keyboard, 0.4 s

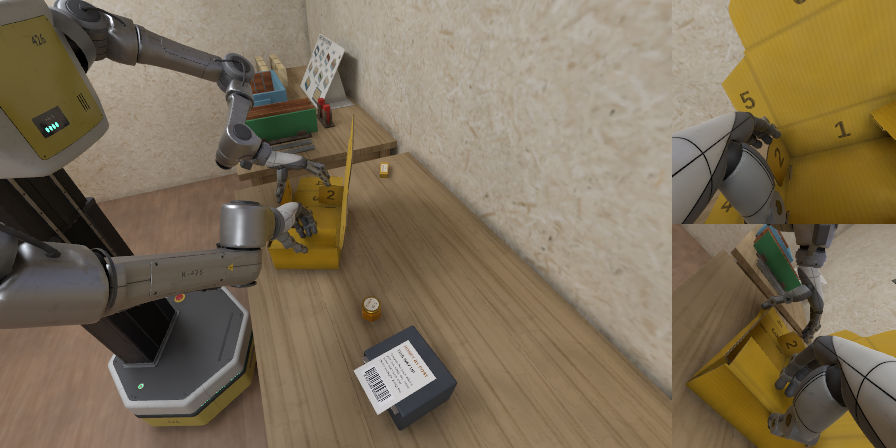R -108 519 522, 38 92 12, 5 -15 99, 29, tips 15 28 134, 25 73 135, 7 73 135, -11 74 132. L -124 531 732, 25 96 -14, -94 21 -27, 104, tips 7 24 126, 25 -125 127, 6 -126 127, -12 -127 123. Base. Camera 614, -4 67 74, 100 6 0

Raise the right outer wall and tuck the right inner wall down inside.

R> r2 w1 x21 thumb 0 3 0 index 0 -1 0 middle 0 -3 0 ring 0 -4 0
